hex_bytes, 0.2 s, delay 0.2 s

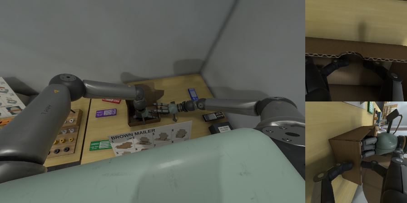R 44 690 336, -91 43 0, -42 -90 -8, 17, tips 0 -17 127, 23 94 136, 0 17 130, -23 96 135. L -75 744 307, 0 100 -1, -98 0 -18, 30, tips 0 25 129, 23 -108 123, 0 -23 130, -23 -109 123. Base. Head -12 58. Camera 1536, 0 85 53, 100 0 0

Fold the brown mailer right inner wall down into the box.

7D882270994483F7D2D498007A680C8008207E78008568158008557B87FE8AE6E2800800800C4880080080080086589380080080080085586E800800800800800
